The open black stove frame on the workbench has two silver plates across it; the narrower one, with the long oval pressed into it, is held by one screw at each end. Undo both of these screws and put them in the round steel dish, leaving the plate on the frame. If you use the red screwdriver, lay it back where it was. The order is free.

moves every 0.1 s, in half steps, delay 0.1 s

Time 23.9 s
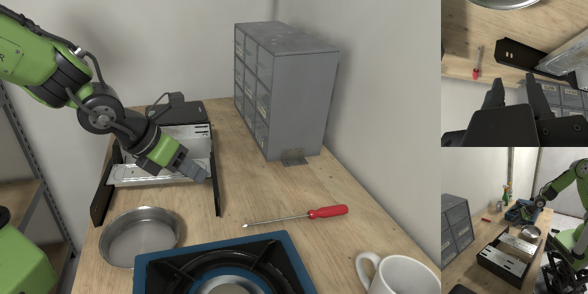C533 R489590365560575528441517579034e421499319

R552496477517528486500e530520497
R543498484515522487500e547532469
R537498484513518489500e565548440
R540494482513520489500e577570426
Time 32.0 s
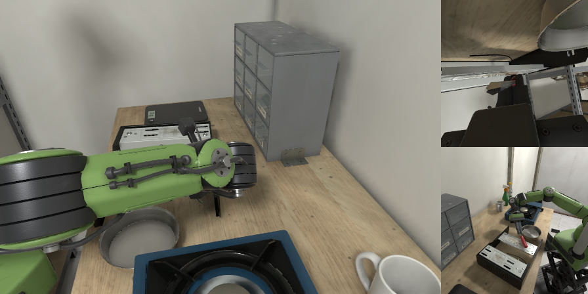C533 R467599373436553555435500424004e454547303

hold
hold
hold
R498500500500500500531
hold
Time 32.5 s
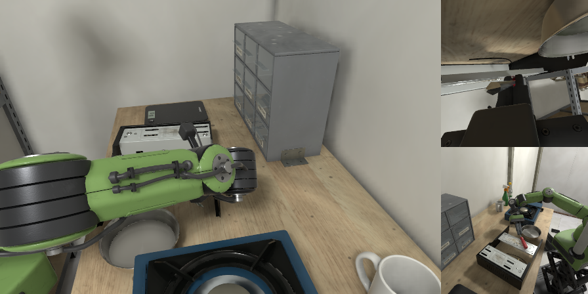C533 R466599373435553555435500424004e455548303

hold
hold
hold
hold
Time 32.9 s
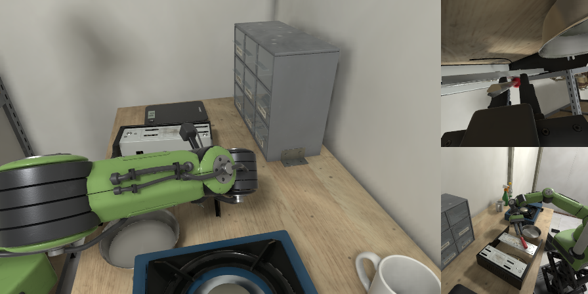C533 R467600373435553555435500424032e455548303

hold
hold
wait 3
R496482498e499492508
R496456498498500498500
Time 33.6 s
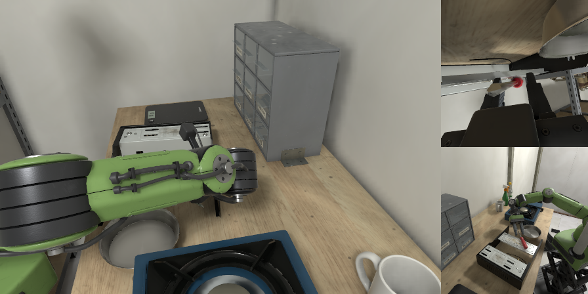C533 R467600373435553555435500424035e454547304

R494446503493500491500
R492466503484500481500
R490488505477500474500
R490498505475500470500
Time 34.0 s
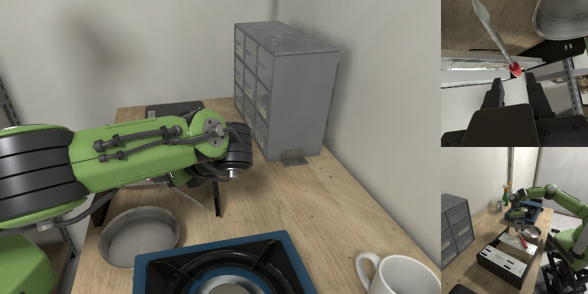C533 R466592373441563551435500424035e451535306

R492502503475500470500
R492502503475500470500
R492502503475500470500
R492500503475500470500
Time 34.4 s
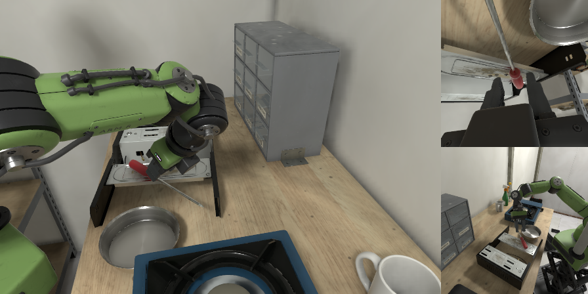C533 R465593374457582537435500424035e444523312

R494500503475500470500
R492500503475500470500
R492498503477500472500
R494496503477500472500
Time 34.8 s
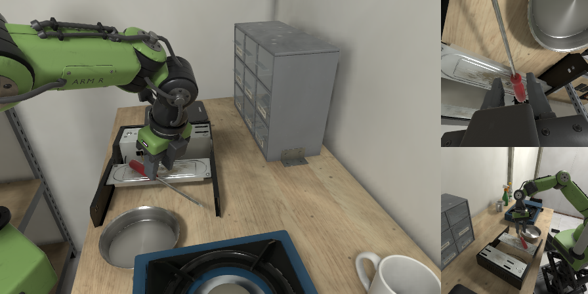C533 R464593375476595520435500424035e436513321

R494498503475498470500
R492498503475498470500
R492496503475500470500
R494494501475500470500
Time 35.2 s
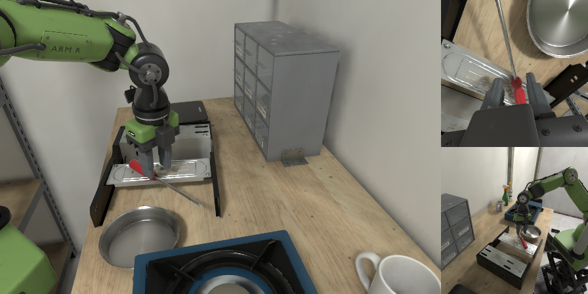C533 R463593375497600502435500424035e427508332

R494494501475500470500
R492494503475500470500
R492494503475500470500
R494494503475500470500
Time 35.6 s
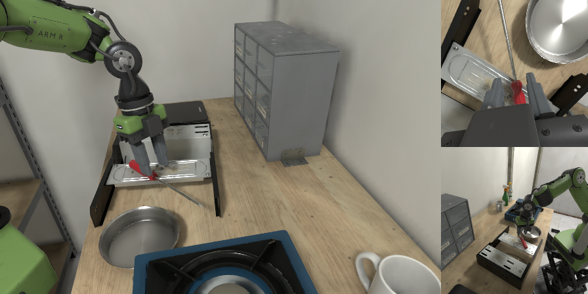C533 R462592376519597484435500424035e419507344

R494494503475500470500
R492494503475500470500
R483502510478500476500
R468516521487500485500
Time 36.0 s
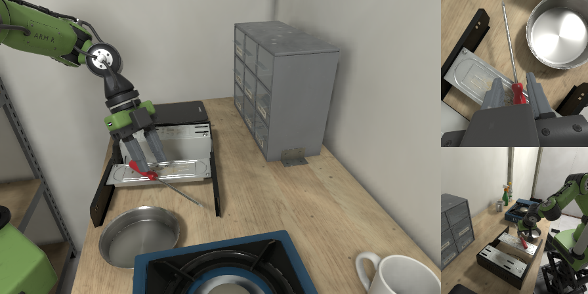C533 R461592377539586467435500424035e411512357

R468520523493500493500
R481510512
hold
hold
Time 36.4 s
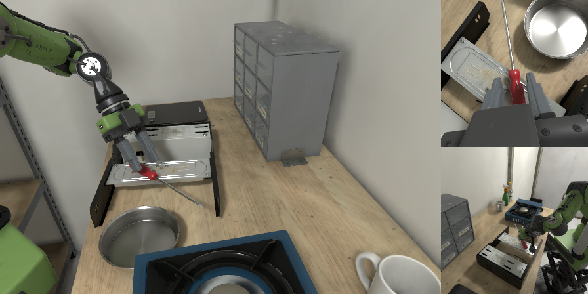C533 R456595381543583463435500424035e408515361

hold
hold
R498504498
R500510498
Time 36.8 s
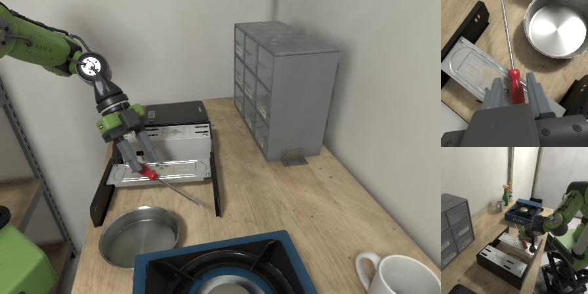C533 R456595381543583463435500424035e408515362

R500512498
R500512498
R500510500502500500500
R500510500
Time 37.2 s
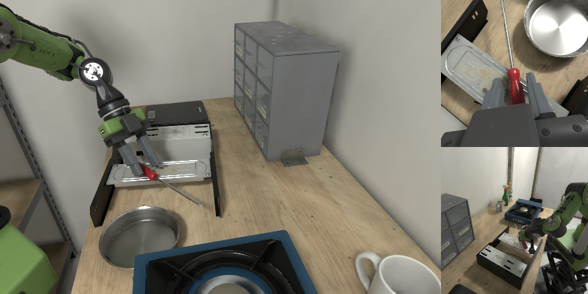C533 R456598381543583464435500424035e409516362

R498510498
R498510498
R500506498
hold
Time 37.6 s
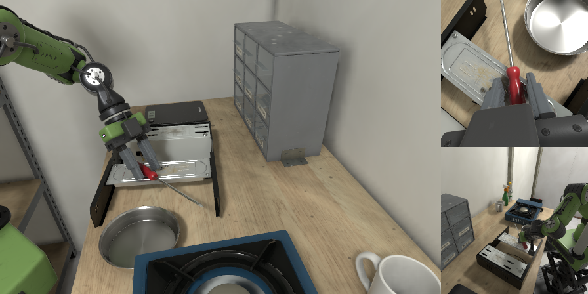C533 R456601381543583464435500424035e410517362

hold
hold
hold
R498498498500500500464
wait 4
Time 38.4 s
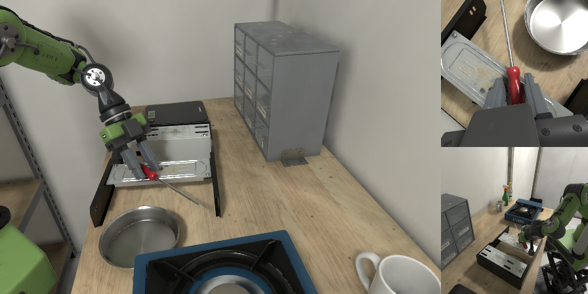C533 R456601381543583464435500424024e410517362

hold
R507486491
R520466480
R530454481506506499500
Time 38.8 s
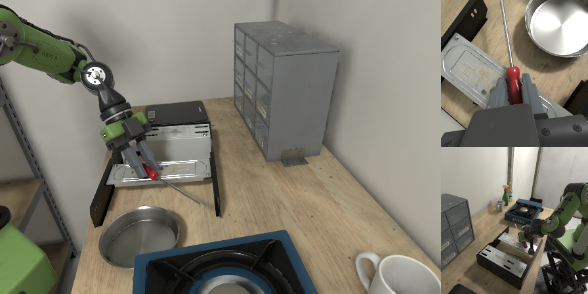C533 R459598380543583464435500424024e410516361

R537454492514512499500
R537462511522518498500
R529468525526522496500
R523470534528522495500
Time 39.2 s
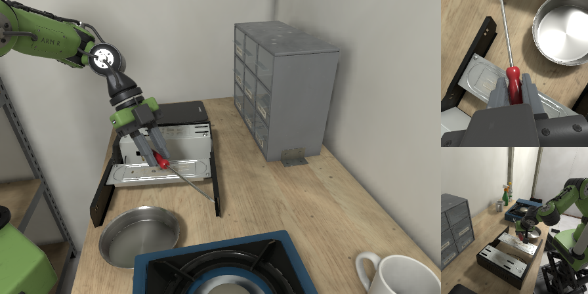C533 R466589381540587471426511434024e413513357

R522472536528524495500
R523472534528524495500
R523470530528524495500
R523468526528522495500
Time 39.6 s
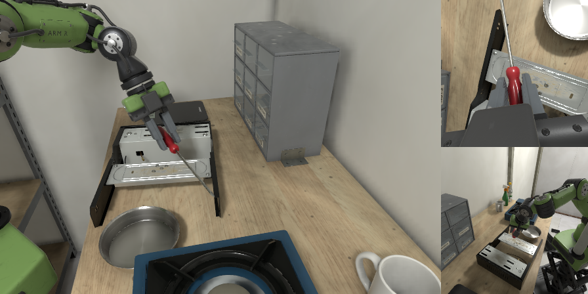C533 R472584389538591482416526452024e414514356

R522468520528522495500
R524468516528524495500
R526466516528524495500
R524466516528522495500
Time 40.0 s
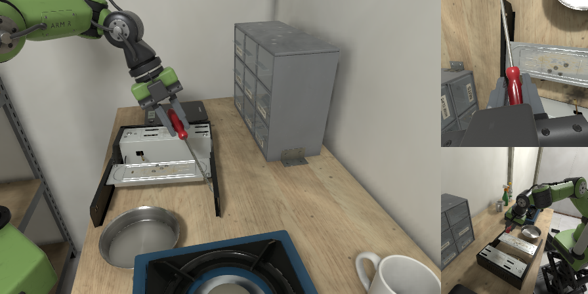C533 R477577393539592494411536474024e417514354

R524466516528522495500
R523466510530524495500
R520468504528524495500
R518470498528524495500
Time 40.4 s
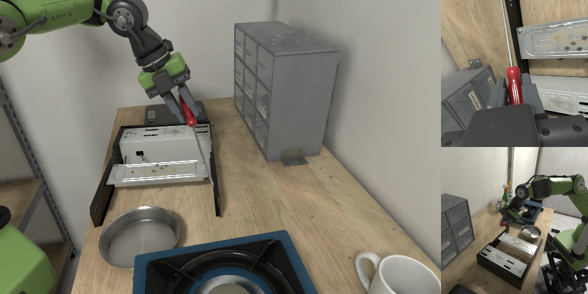C533 R483570396542590506409542499024e420512349

R518470498528522495500
R518468498528522495500
R518468496528524497500
R518470494528524497500
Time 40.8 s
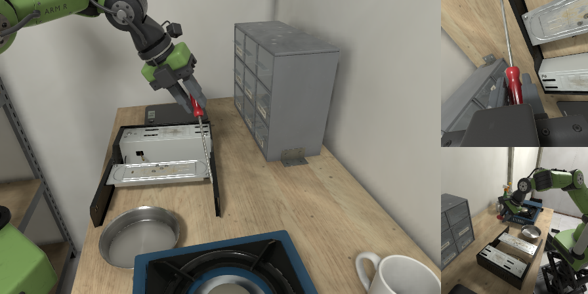C533 R487564396547587517413543524024e422509341

R515472491528522495500
R513474487528522495500
R511476485528524495500
R508476483528524495500
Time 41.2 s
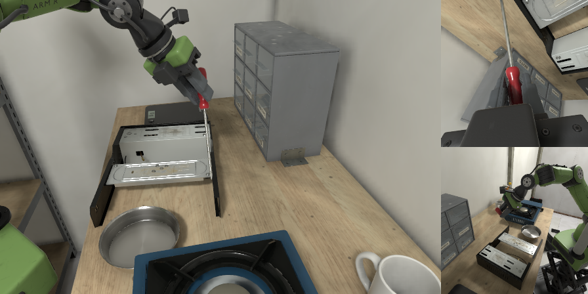C533 R491559393554581525421538547024e424505331

R508476483528522495500
R508478481528522497500
R506478479528524497500
R504482480528524495500
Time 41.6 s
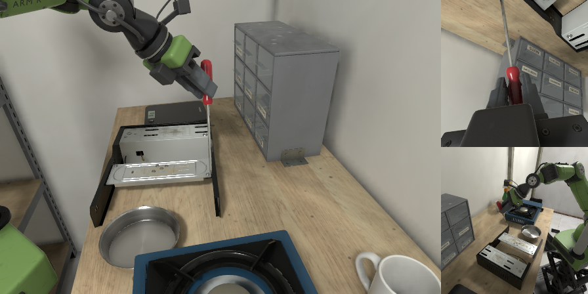C533 R493555390561573531432528568024e425503321

R500486478528524495500e504496461
R498490476528522495500
R498490474528522495500
R496490474528524495500
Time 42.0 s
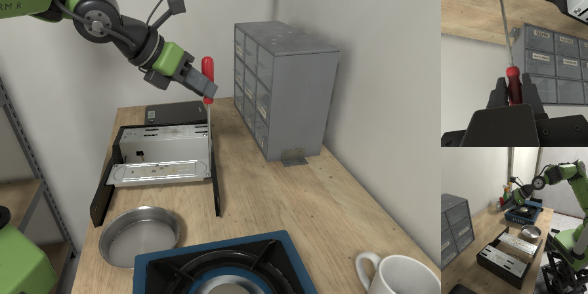C533 R493553385569564534446514583024e425501313

R496490474526524498500
R496500478522520498500e506504483
R497510486514512499500e531522485
R499514490508506499500e539532490
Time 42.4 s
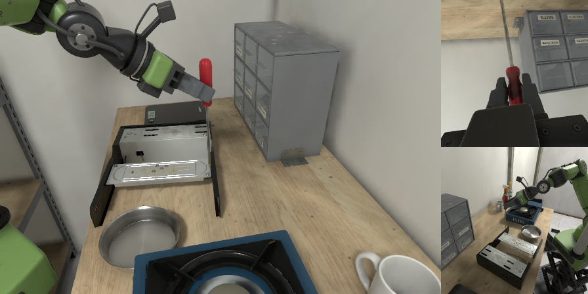C533 R493553380575557534458501591024e426502308

R498516496e534528495
R496512498500502498500e522520502
R496504500
hold
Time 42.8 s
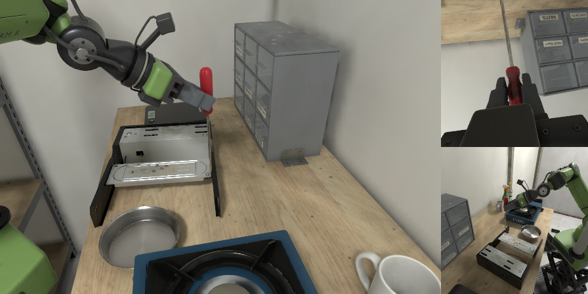C533 R493556380576556533460500592024e431506308

hold
hold
R492498505e508510503
R489500511e517518508
R487500513e521522514
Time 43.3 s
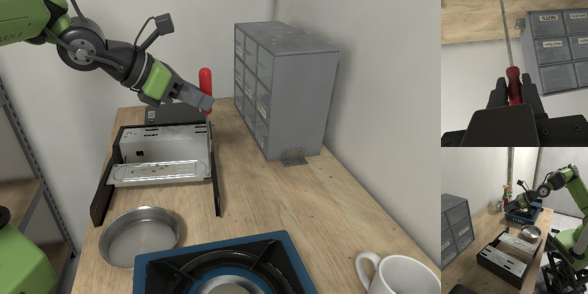C533 R492556381576556533460500592024e433508309

R487500511e519520514
R491504507e517520508
R494504503e515516505
hold
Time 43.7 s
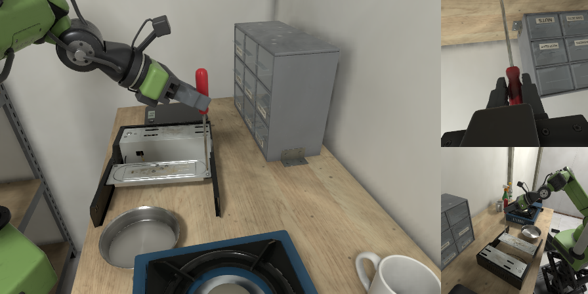C533 R491557383576556533460500592024e437512311

hold
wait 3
R498498500
R498500500
R498502500
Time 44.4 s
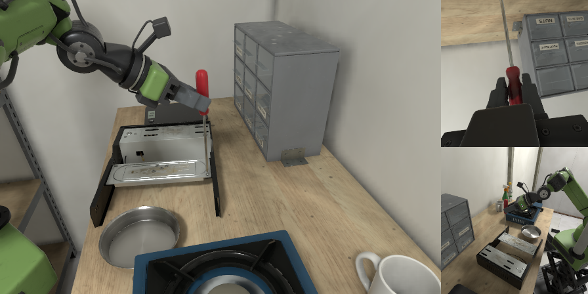C533 R491558383576556533460500592024e437512311

R498504500e510512501
R496504498e514518501
R496504498e514520503
R496502498
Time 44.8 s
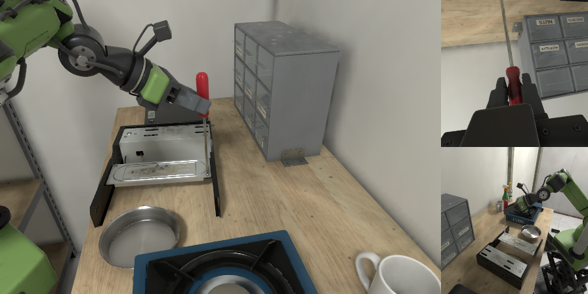C533 R491559383576556533460500592024e439515311

hold
hold
R498504500
R498506498500498502500
R498506498500492502500
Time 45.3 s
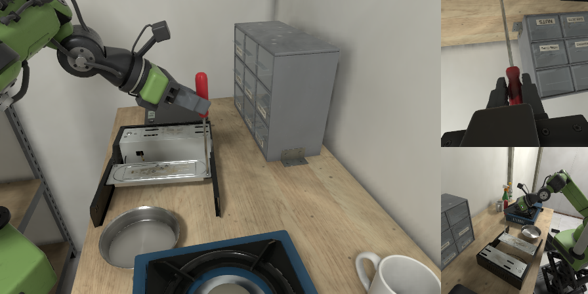C533 R490559383576555534459500591024e439516311

R498506500500486502500
R498506500500476502500e508510455
R498506500500468502500
R498506500500466502500
